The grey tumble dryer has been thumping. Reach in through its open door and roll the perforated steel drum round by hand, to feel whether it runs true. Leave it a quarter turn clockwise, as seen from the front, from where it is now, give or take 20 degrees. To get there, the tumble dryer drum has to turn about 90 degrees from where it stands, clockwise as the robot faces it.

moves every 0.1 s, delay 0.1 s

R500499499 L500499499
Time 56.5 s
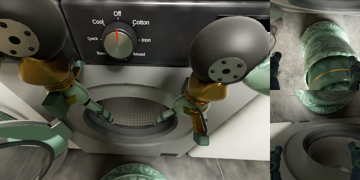C549 R524560278500600500400500506083t500451596i500549597e581517251 L476553279500600500600500494083t500550596i500451597e419518252 E503549

R503499496 L500502498501500498500
R507500492 L500505497501500496500
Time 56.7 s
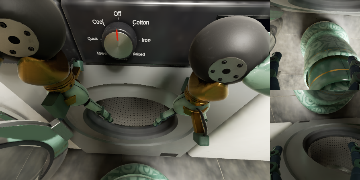C549 R524560277500600500400500506083t500451596i500549597e581517251 L476553278501600500600499494083t500550596i500451597e419518251 E503549

R511500490 L500510496502500493500
R515499490 L501515496504500489500
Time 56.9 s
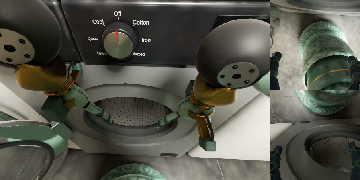C549 R527560275500600500400500506083t500451596i500549597e584515249 L476555278506600502600494494083t500550596i500451597e417517249 E503549

R517499492 L500517497506499486500
R518500495 L500517500507499485500
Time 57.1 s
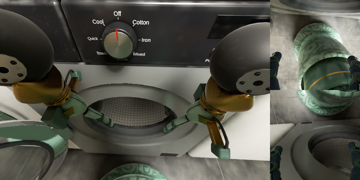C550 R530561271500600500400500505083t500450596i500549597e587514244 L476560274517598506598483495083t500550596i500451597e414515241 E503549

R518500497 L500516504509499486500
R518499498 L499514505510499487500
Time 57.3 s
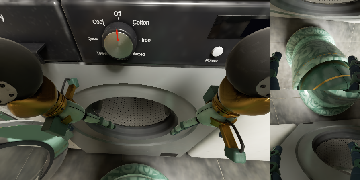C550 R534561270500600500400500505083t500450596i500549597e591511243 L476564275527595512596473494083t500550596i500451597e411513237 E503549

R518499498 L499513505511498488500
R518499499 L499512505513497489500
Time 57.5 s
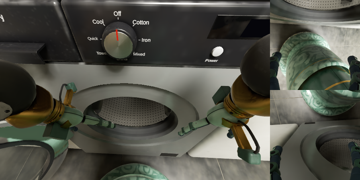C550 R538561270500600500400500505083t500450596i500549597e594508241 L476567276536591520593465493083t500550596i500451597e410512234 E503549

R518500499 L500510504514497490500
R518500498 L501509503514497491500
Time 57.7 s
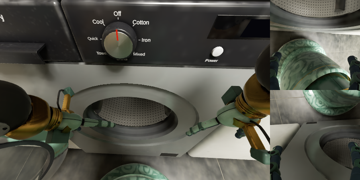C550 R542561270500600500400500505083t500450596i500549597e596505240 L476569278542585530591459491083t500550596i500451597e409511231 E503549

R518499498 L501508502514497492500
R518499499 L500507500514496493500
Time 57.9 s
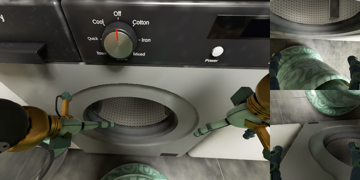C550 R546561269500600500400500505083t500450596i500549597e599501239 L476571278546579540588454488083t500550596i500451597e410512226 E503549

R516500499 L500505499511496495500e512505475
R513500499 L500502499508498497500
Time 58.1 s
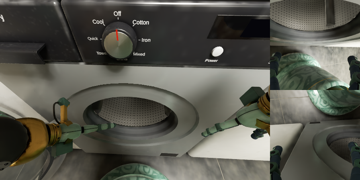C550 R550561269500600500400500505083t500450596i500549597e601498238 L476572278548573548587452487083t500550596i500451597e413513221 E503549

R508499499 L500500500505499498500
L500500500
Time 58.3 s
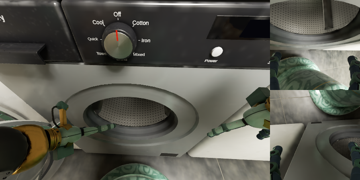C550 R552561269500600500400500505083t500450596i500549597e602497237 L476572279549570552586451485083t500550596i500451597e414513219 E503549

hold
hold
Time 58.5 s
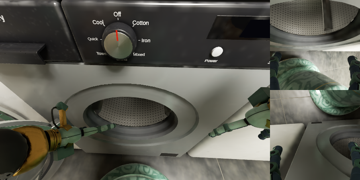C550 R552561269500600500400500505083t500450596i500549597e602497237 L476573279549570552586451486083t500550596i500451597e414513218 E503549

hold
hold
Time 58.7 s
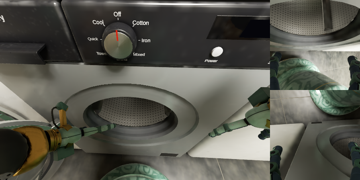C550 R552561269500600500400500505083t500450596i500549597e602497237 L476573279549570552586451486083t500550596i500451597e414513218 E503549

hold
L500499499
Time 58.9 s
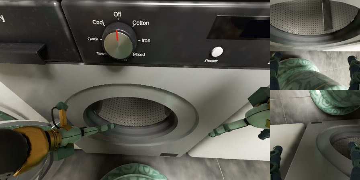C550 R552561269500600500400500505083t500450596i500549597e602497237 L476573279549570552586451486083t500550596i500451597e414513218 E503549

hold
hold
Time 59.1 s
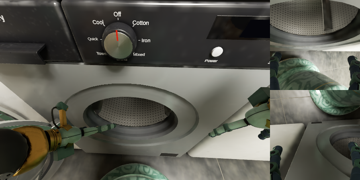C550 R552561269500600500400500505083t500450596i500549597e602497237 L477572279549570552586451486083t500550596i500451597e414513218 E503549

R500500498
R500502498e500503500 L500502499e502504497
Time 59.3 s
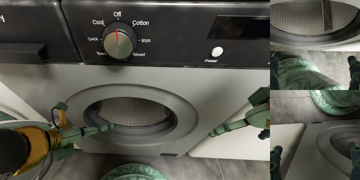C550 R552561269500600500400500505083t500450596i500549597e602497237 L477572279549570552586451486083t500550596i500451597e414513218 E503549

R500507499e500509500 L500507499e505510493
R500512500e500514501 L499512499e506515492
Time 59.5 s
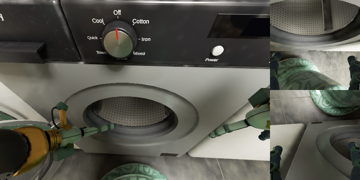C550 R552562269500600500400500505083t500450596i500549597e602498237 L477574278549570552586451486083t500550596i500451597e415515217 E503549

R499517499e500518501 L499517499e507519492
R499521499e500521501 L500521499e508522493
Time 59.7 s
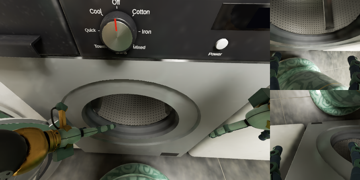C549 R551567271500600500400500504083t500450596i500549597e601502240 L476578280549570552586451486083t500550596i500451597e416520216 E503549

R500524499e499523501 L500525499e508523495
R500525499e499523501 L500525499e507523496
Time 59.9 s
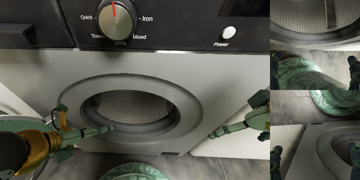C550 R552565270500600500400500507083t500450596i500549597e601500238 L477577281550570551586451484083t500550596i500451597e418518217 E503549

R500522499e500522501 L500521499500500500500e505521497
R500519499e501520502 L500520499e504520497
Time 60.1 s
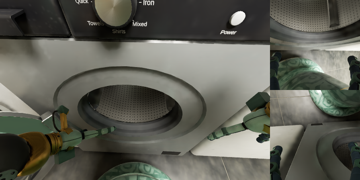C550 R551566272500600499400500505083t500450596i500549597e601501241 L476577281549570552586451486083t500550596i500451597e419518216 E503549

R500519500500500500500e501520502 L500520500e504520497
R500520500e500521502 L500520500e504520498
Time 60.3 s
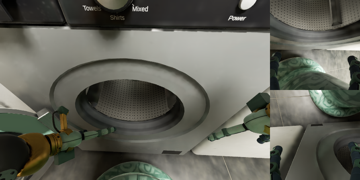C549 R552562268500600499400500505083t500450596i500549597e602496237 L477573278549570552586451486083t500550596i500451597e421514212 E503549

R500521499e500521502 L500520499e504520498
R500519499e501520502 L499519499500500500500e504519498
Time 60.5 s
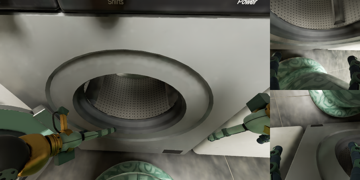C550 R553566272500600499400500505083t500450596i500549597e603500241 L478578280549570552586451486083t500550596i500451597e423518214 E503549

R499519499e500520502 L500519500e504519498
R499519499e500520502 L500519500e504519499
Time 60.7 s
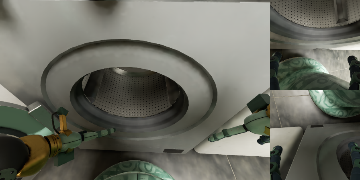C549 R551567271500600499400500504083t500450596i500549597e602501241 L476578280549570552586451486083t500550596i500451597e422518212 E503549

R500519499e500520502 L499519499e503519499
R500519500e501520502 L500520499e504519498
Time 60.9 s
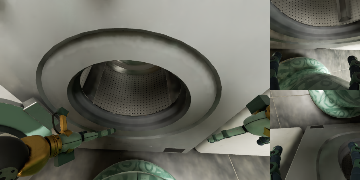C549 R551562270500600499400500505083t500450596i500549597e601496240 L475574279549570552586451486083t500550596i500451597e422513211 E503549

R500520500e500520502 L500520500e504519499
R500518500e501519502 L499518500e503518499
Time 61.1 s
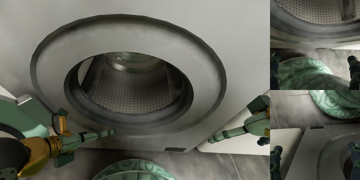C550 R549565268500600499400500504083t500450596i500549597e600499240 L474577277548570552586451487083t500550596i500451597e422516208 E503549

R500518499e501519503 L500518499e503518498
R500519499e501520503 L500519499e504519499
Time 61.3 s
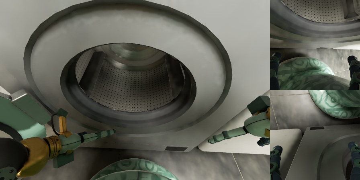C550 R555570269500600499400500506083t500450596i500549597e606504240 L479582279549570551586451485083t500550596i500451597e427521211 E503549

R500520500e500521502 L500520500e505519499
R500519500e500520502 L500519500e505519499
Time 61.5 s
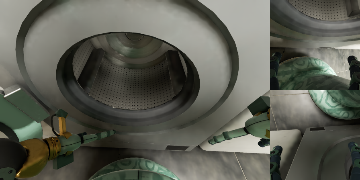C549 R552565270500600499400500504083t500450596i500549597e603499242 L476576279548570552586451487083t500550596i500451597e426515210 E503549

R500518500e501520502 L500518500e505518499
R500516500e501519503 L500517500e505518498
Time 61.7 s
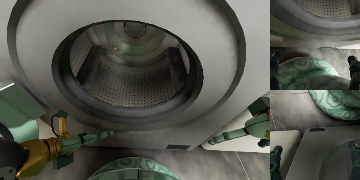C549 R553563266500600499400500505083t500450596i500549597e604497237 L478575275549570552586451486083t500550596i500451597e428513206 E503549

R499512500e502516503 L499513500e505516496
R500507500e501510502 L500507500e506510496
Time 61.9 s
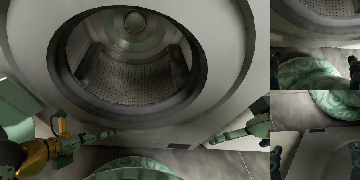C550 R550569268500600499400500505083t500450596i500549597e601504240 L474581278549570551586451485083t500550596i500451597e425519208 E503549

R500503499 L500502500501500500500e505504498
R500501499 L500500500e502501500
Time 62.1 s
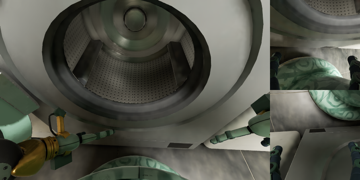C549 R550561274500600500400500504083t500450596i500549597e602496246 L474573283549570552586451486083t500550596i500451597e427512211 E503549

Le501501501
hold
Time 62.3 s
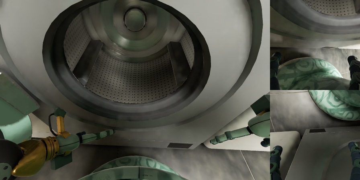C549 R550562274500600499400500504083t500450596i500549597e602497246 L474573283549570552586451486083t500550596i500451597e427512211 E503549

hold
E500482
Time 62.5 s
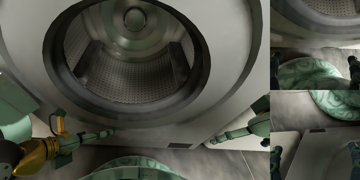C549 R550562274500600499400500504083t500450596i500549597e602497246 L474573283549570552586451486083t500550596i500451597e427512211 E503549

hold
hold
